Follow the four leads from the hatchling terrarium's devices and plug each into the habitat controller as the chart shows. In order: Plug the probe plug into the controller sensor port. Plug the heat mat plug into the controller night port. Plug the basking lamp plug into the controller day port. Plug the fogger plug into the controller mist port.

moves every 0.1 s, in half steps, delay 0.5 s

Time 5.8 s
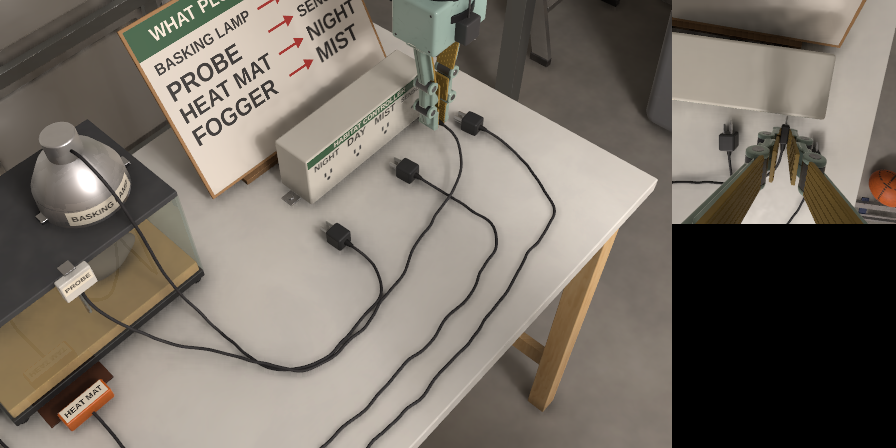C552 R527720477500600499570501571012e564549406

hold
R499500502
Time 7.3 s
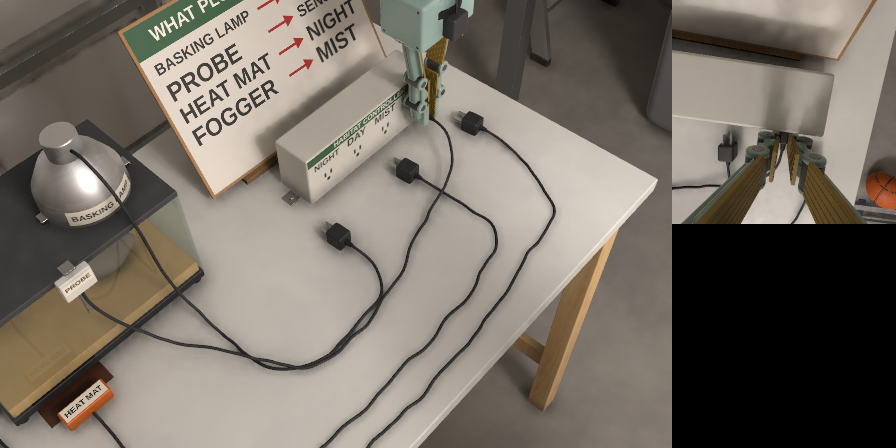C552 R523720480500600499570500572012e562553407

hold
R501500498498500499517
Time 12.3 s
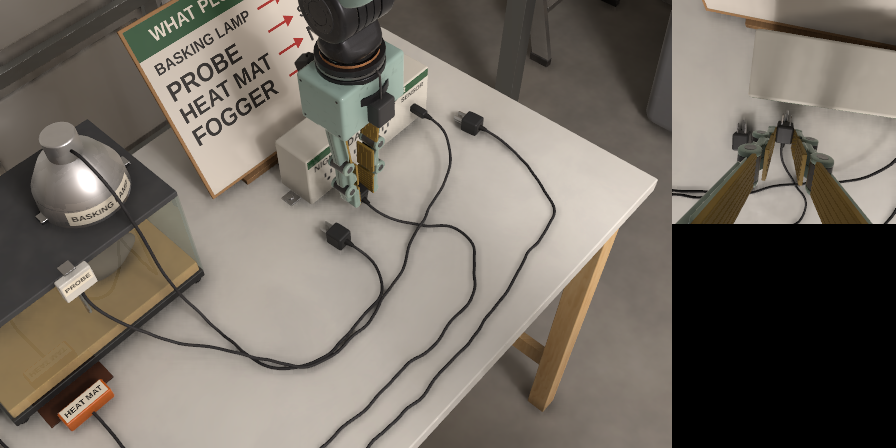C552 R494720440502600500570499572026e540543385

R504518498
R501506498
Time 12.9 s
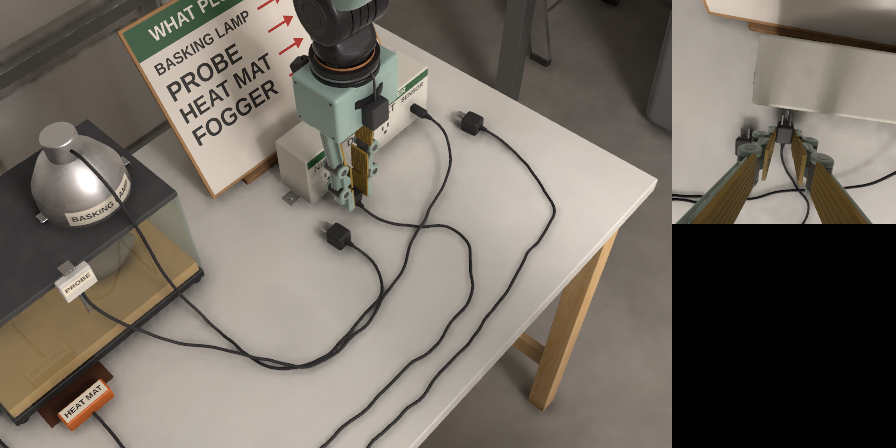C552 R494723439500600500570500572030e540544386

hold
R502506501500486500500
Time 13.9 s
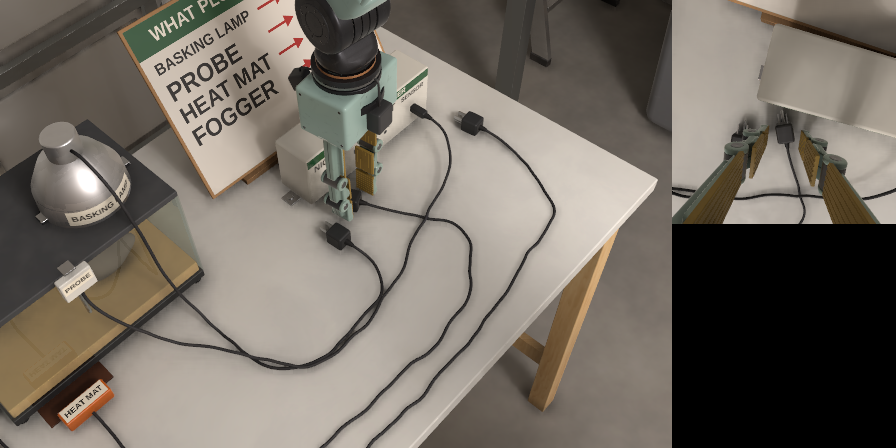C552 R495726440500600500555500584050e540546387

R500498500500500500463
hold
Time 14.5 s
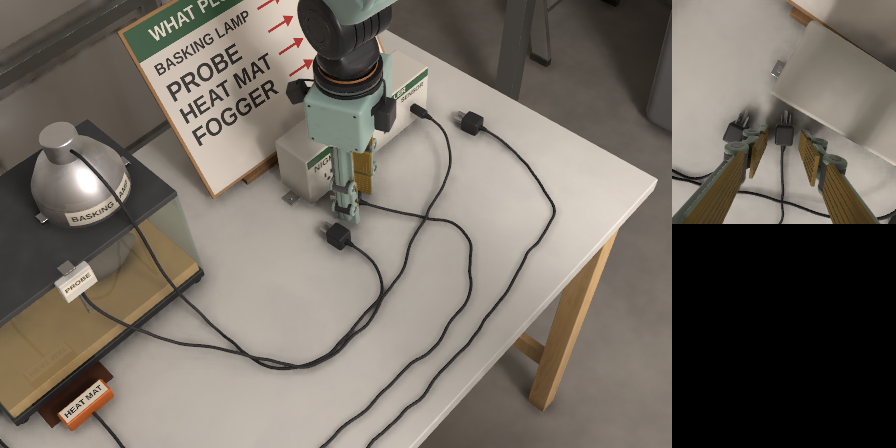C552 R495727440500600500538500593050e539547387

hold
hold
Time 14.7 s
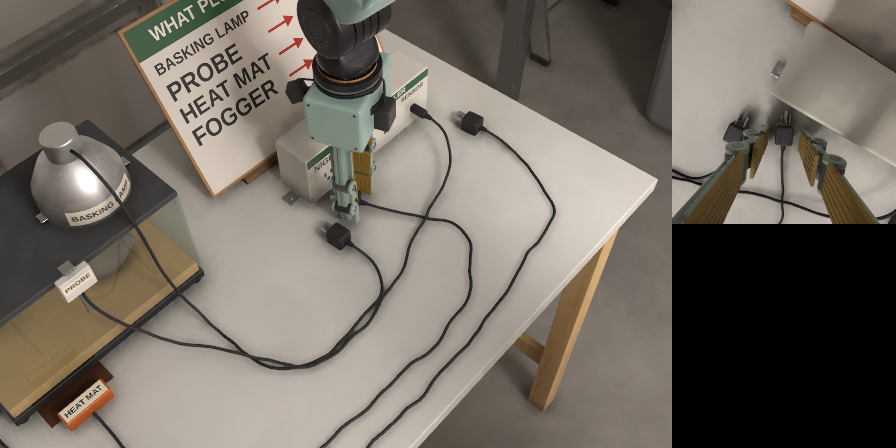C552 R495727440500600500538500593037e539547387

R500494500500506500500
R500488500500514500500
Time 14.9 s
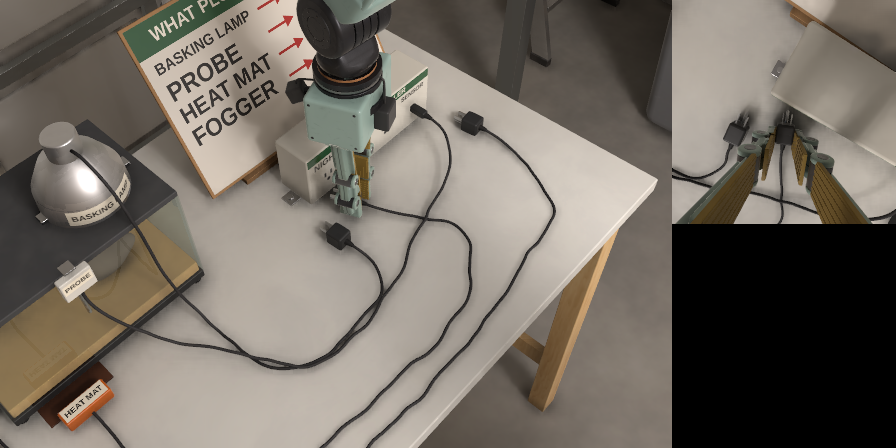C552 R495727440500600500538500593026e539547387

R500482500500522500500
R500480500500530500500
R498480499500534500500
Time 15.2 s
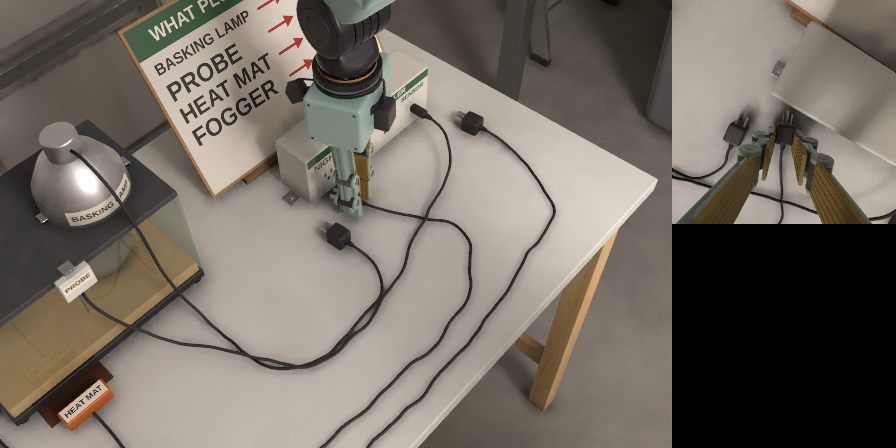C552 R495727440500600500538500593026e539547387

R498482499500532500500
R497486498500528500500
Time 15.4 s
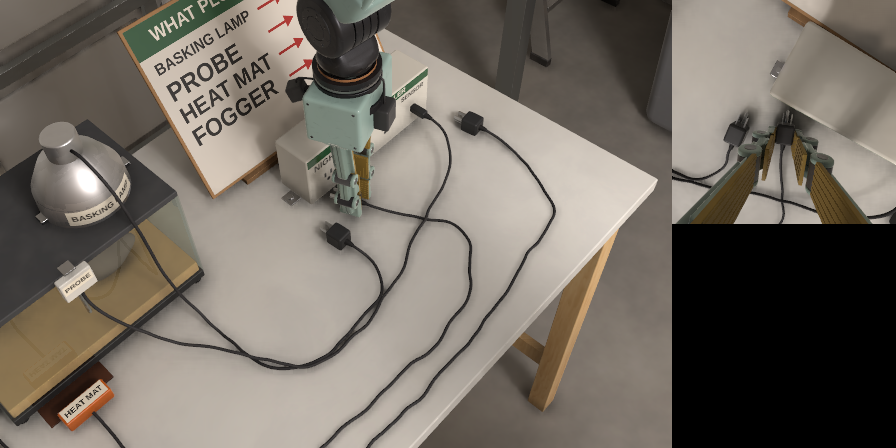C552 R495726440500600500542500591026e540546387

R495490497498522499500
R497494498498512499500
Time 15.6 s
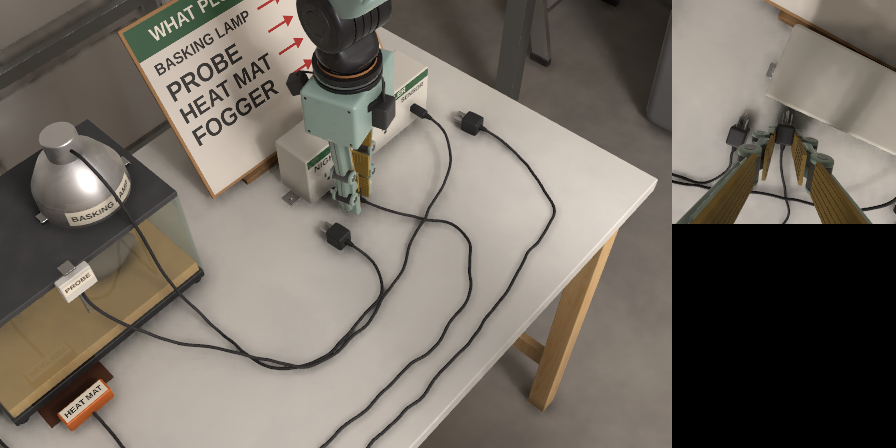C552 R495724440500600500552500586026e540545386

R498498499500504500500
hold
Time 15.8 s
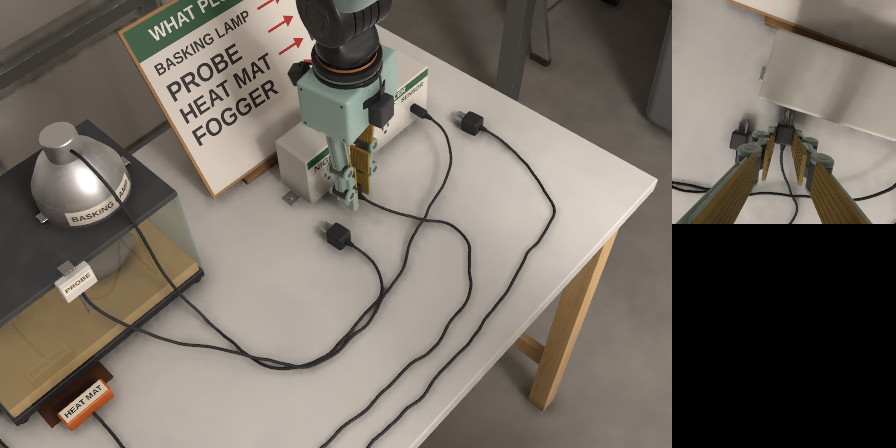C552 R494722440500600500562500579026e541543385

hold
R497500505
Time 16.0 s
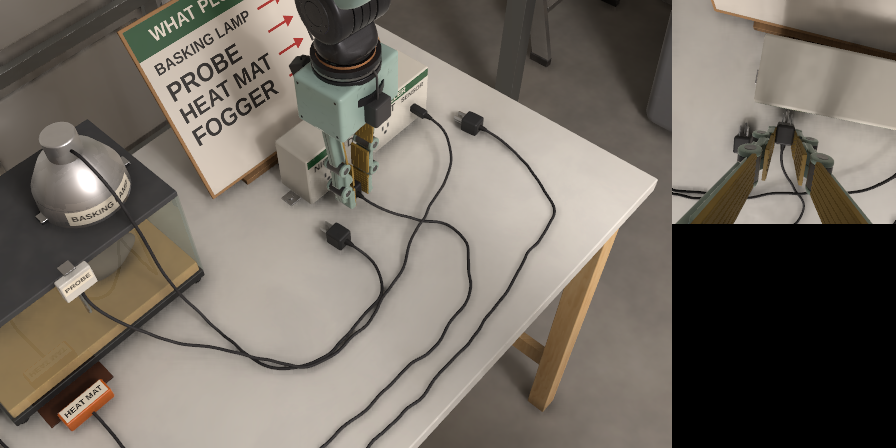C552 R494721440500600500568500573026e541543385

R492500509
R489500512
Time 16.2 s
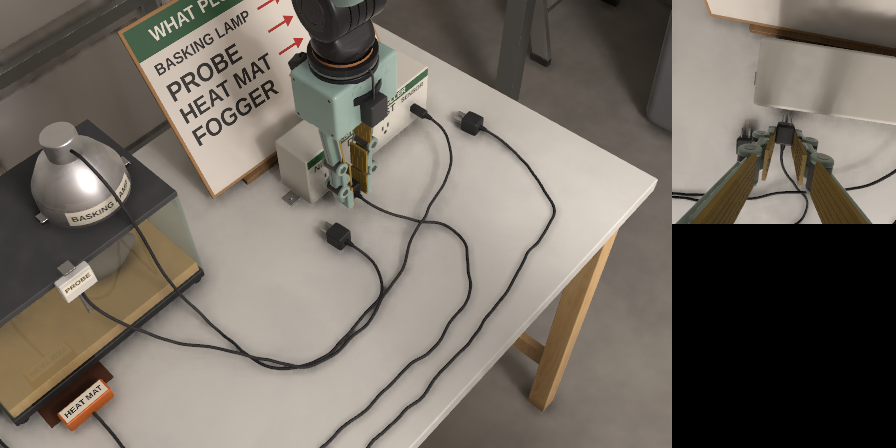C552 R494720440501600500570500572026e541543385

R486500513
R484500516
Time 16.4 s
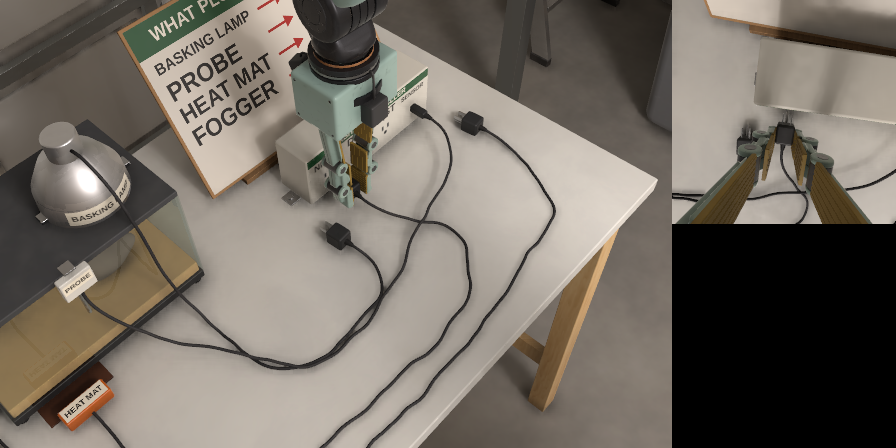C552 R494720440500600500570500572026e541542385

R481502521503502502500
R481500521
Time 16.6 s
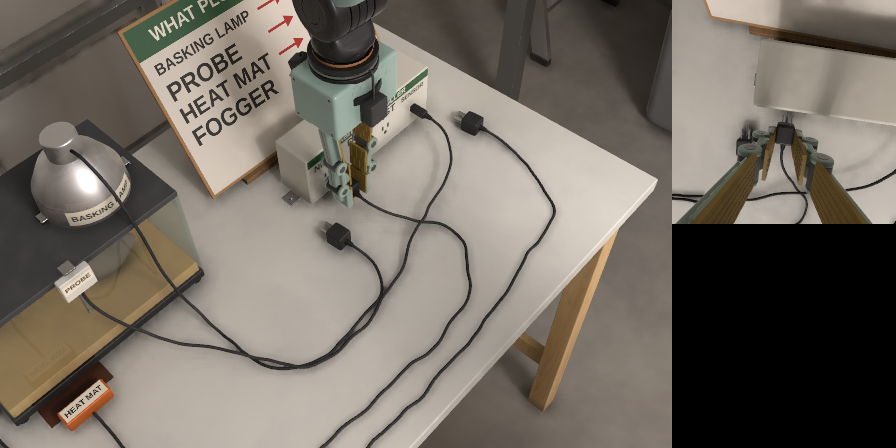C552 R493720441500600500570500572026e541543385

R482500520
R485500519502500504500
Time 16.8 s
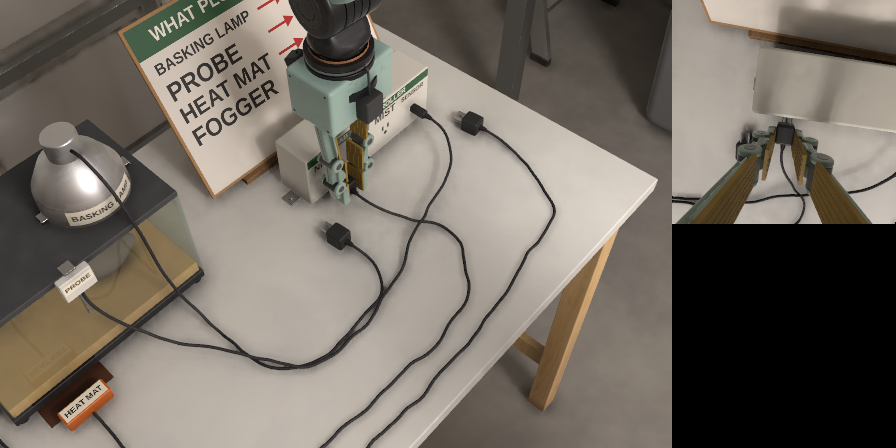C552 R492720442501600499569500572026e540544386

hold
R497500505
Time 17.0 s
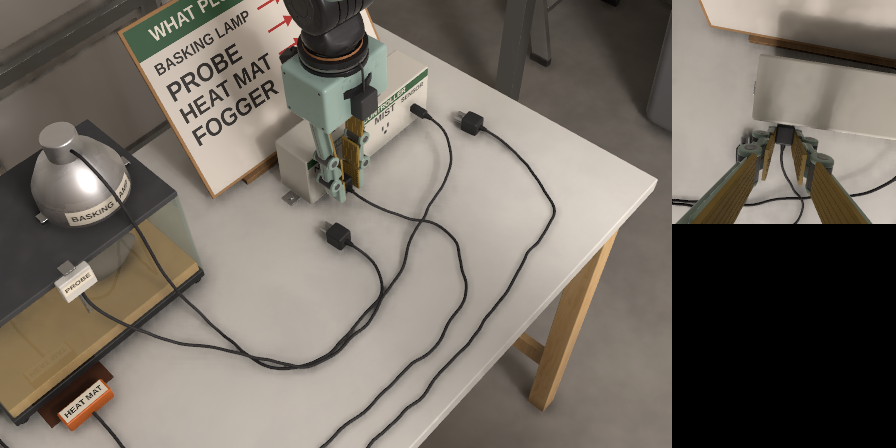C552 R490720443501600499569500572026e539546386

R503500499502500501500
R504500498
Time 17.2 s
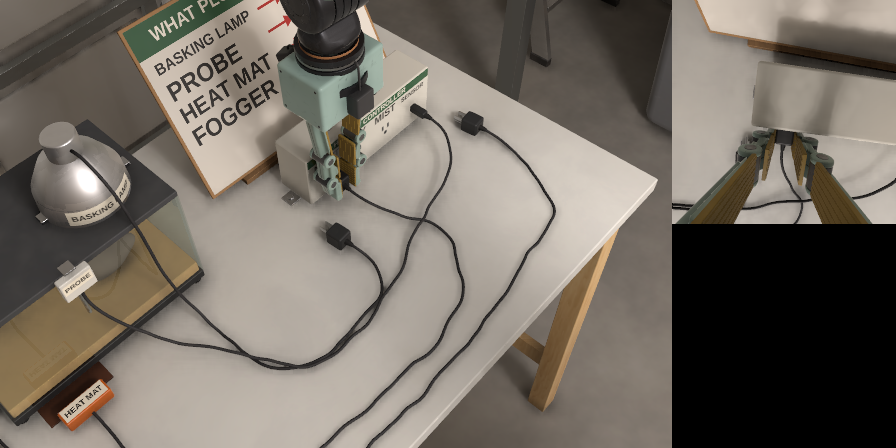C552 R489720444501600500570500572026e539546386

hold
hold
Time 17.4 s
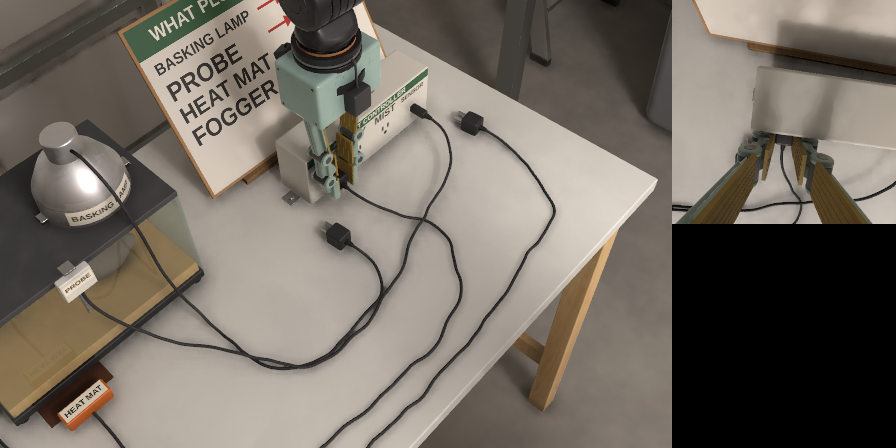C552 R489720445501600499570500572026e539547387

R504500498500500500517
hold
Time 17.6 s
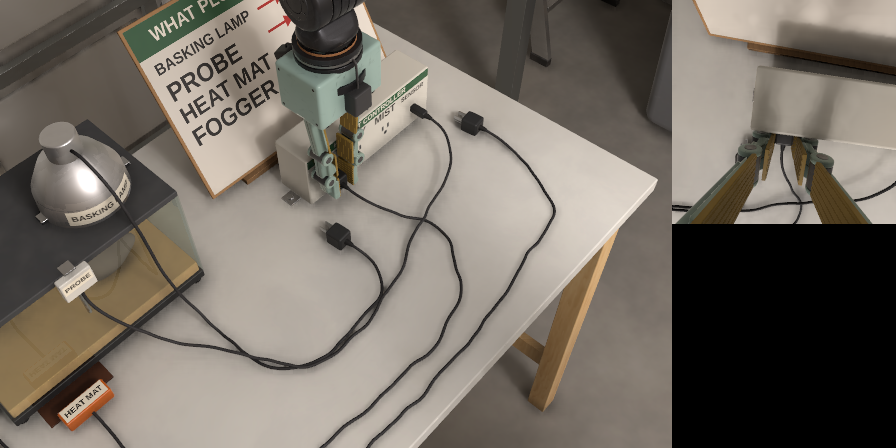C552 R489720445500600500570500572026e539546387

hold
hold
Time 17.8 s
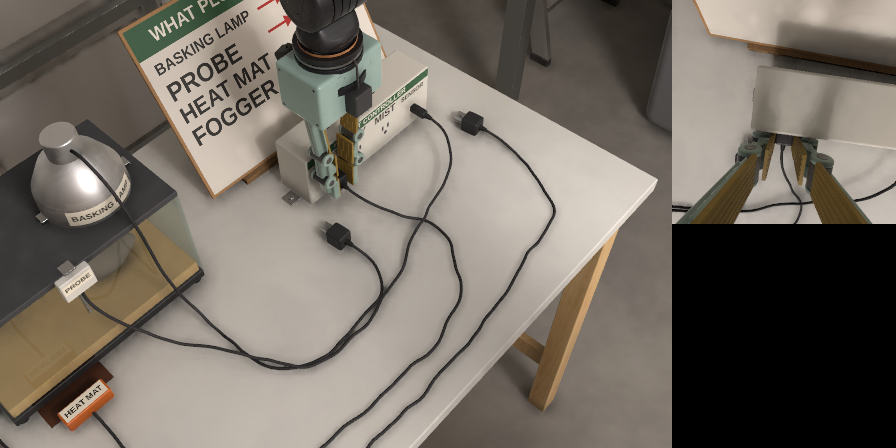C552 R489720445500600500570500572026e539546386

hold
hold
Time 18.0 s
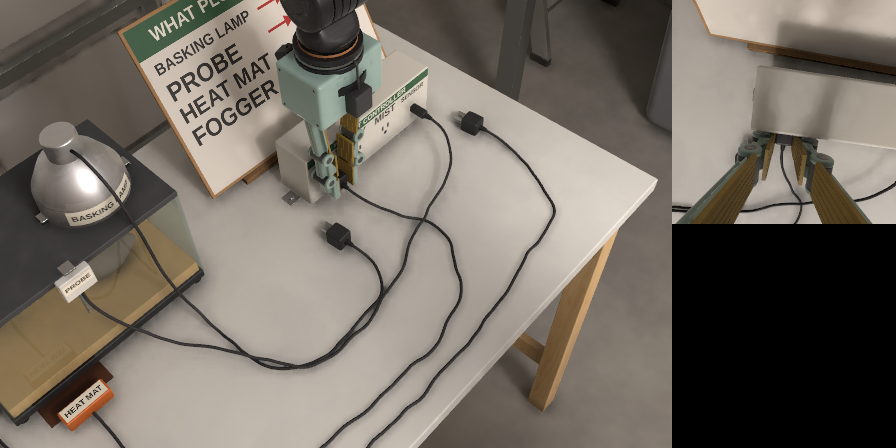C552 R489720444500600500570500572027e539546386

hold
hold
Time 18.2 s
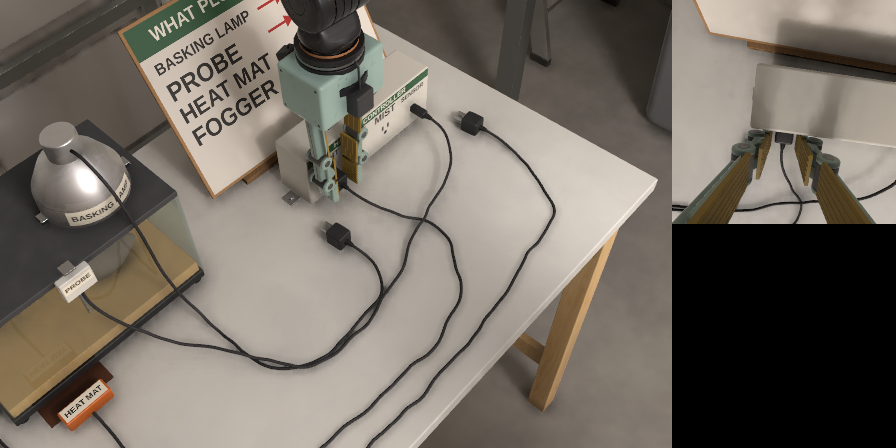C552 R489720444500600500570500572043e539546386

R507470488
R512444472500502500507
R507446440500504500500
R497480413500506500500
R492514410499506497500
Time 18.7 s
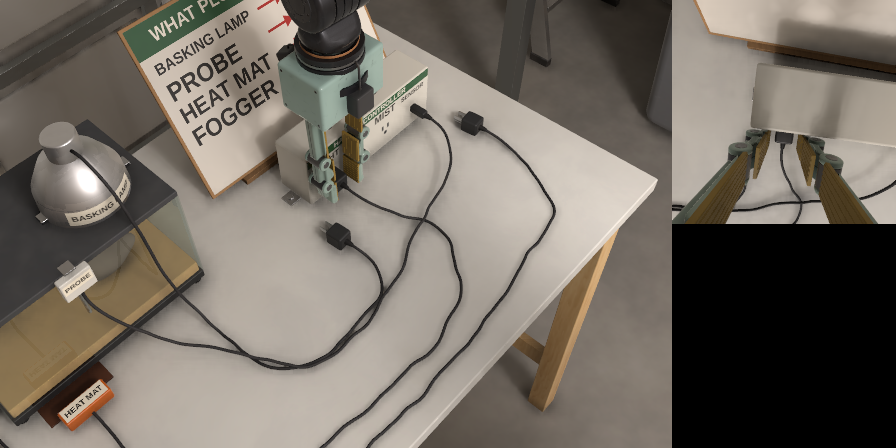C552 R489720444500600500570500572043e539546386

R493526424498506499500
R493526459
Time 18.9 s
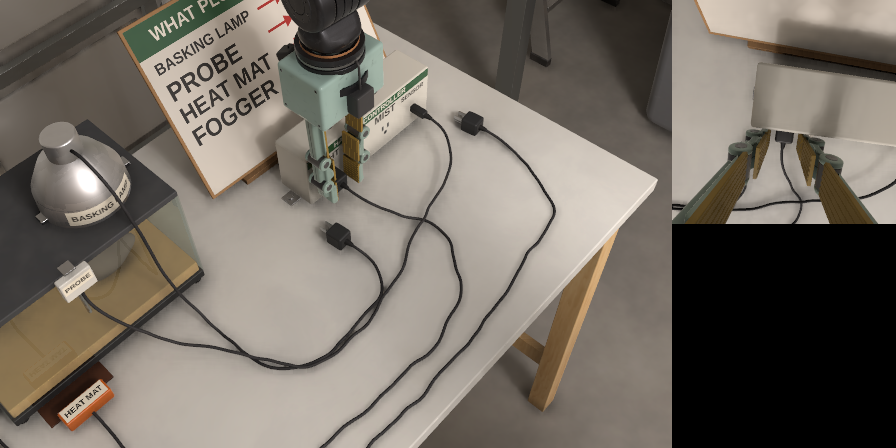C552 R490717443500600500570500572043e541541383

hold
hold
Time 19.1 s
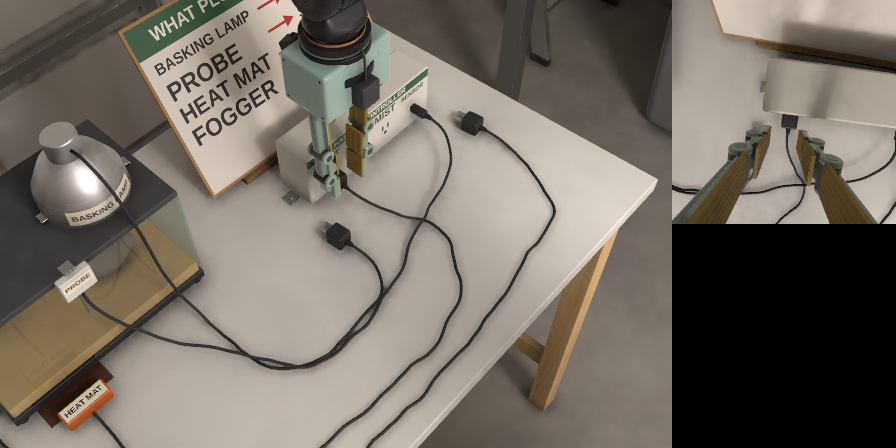C552 R491712436499600500571500570049e541535378

R500502500
hold
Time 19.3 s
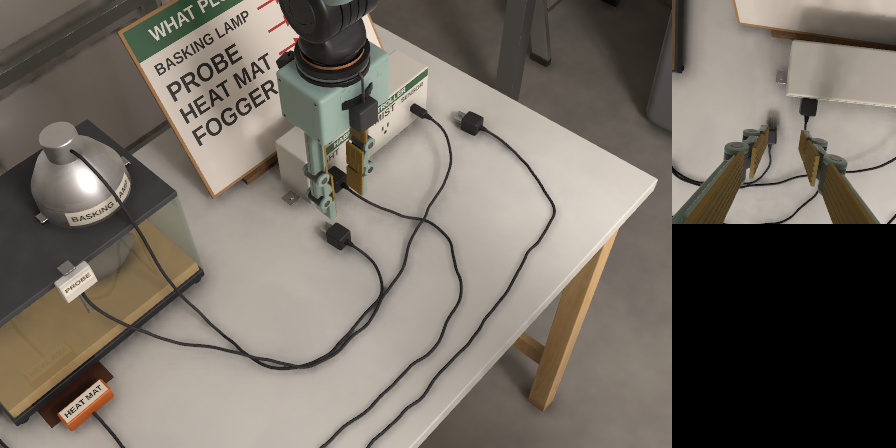C552 R490713426499600501573499569050e539534374

hold
R502528497500488500490
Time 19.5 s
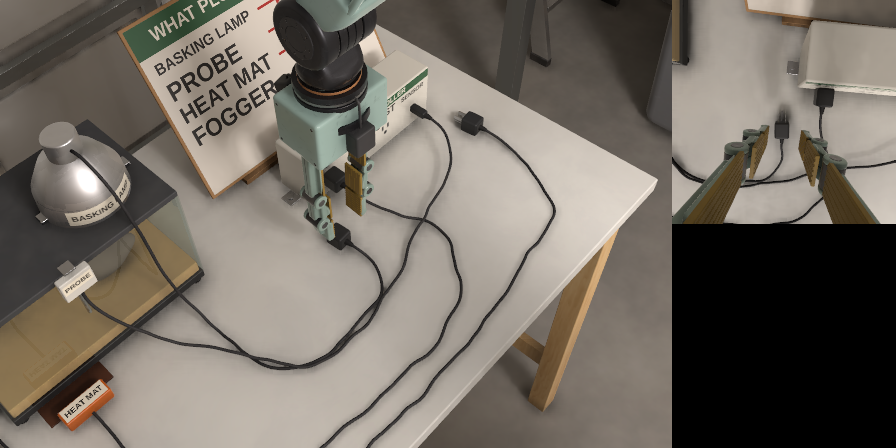C552 R489716423500600501573500568050e538535374

R501554494500478500500
R500562496500482500500
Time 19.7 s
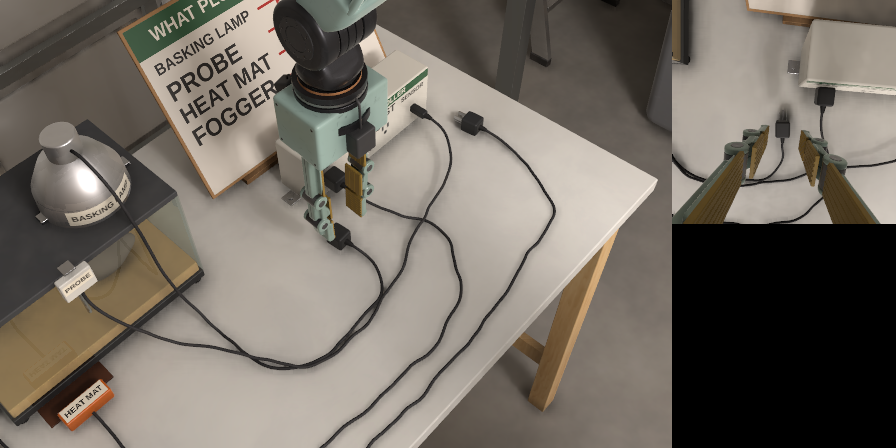C552 R489716423500600500573500568050e538535374

R501544498500490500500
R501522498
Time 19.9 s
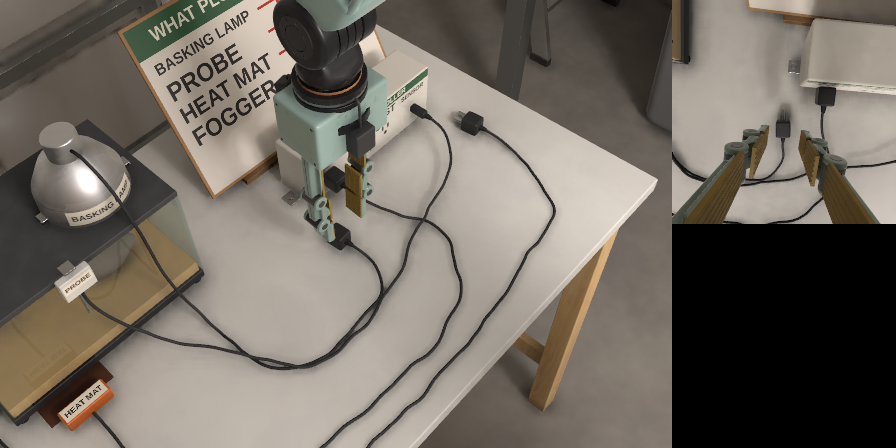C552 R489716423500600500573500568050e538535374

hold
hold
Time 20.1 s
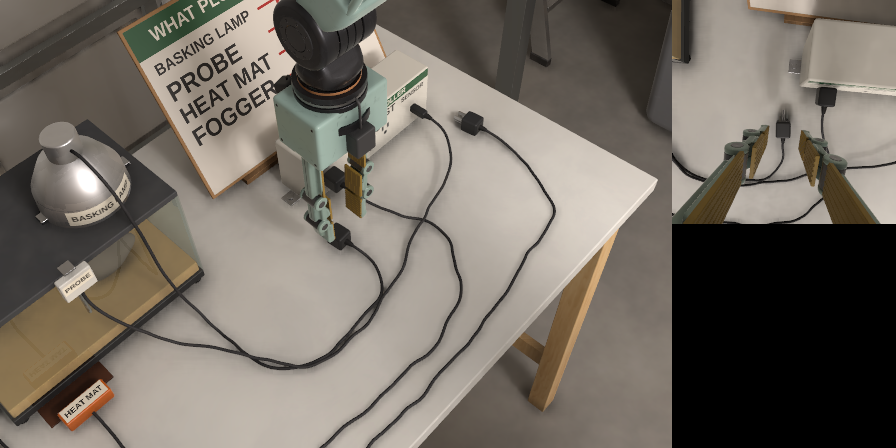C552 R490719422500600500569500572050e536538376

R500500500500500500473
hold
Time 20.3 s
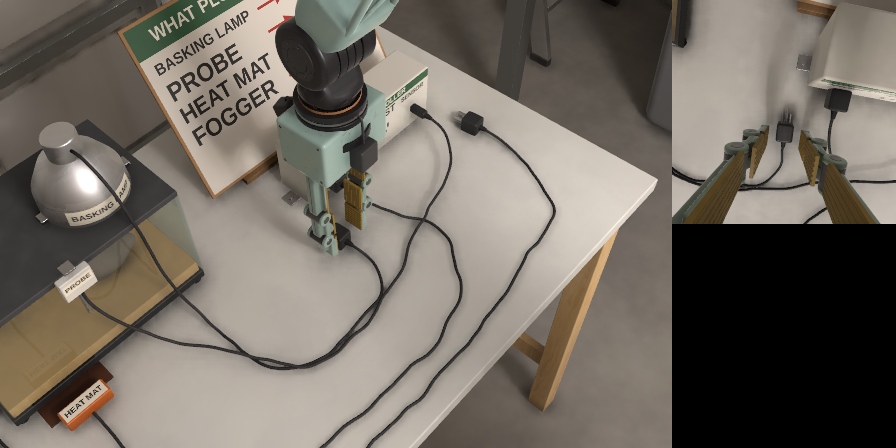C552 R489725422500600499565500576050e534542378

hold
hold
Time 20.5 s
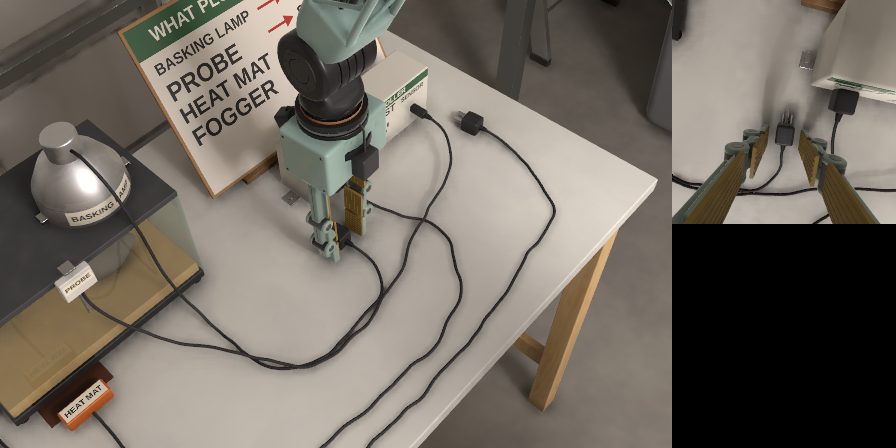C552 R489727422500600500564500577040e534542378

hold
hold
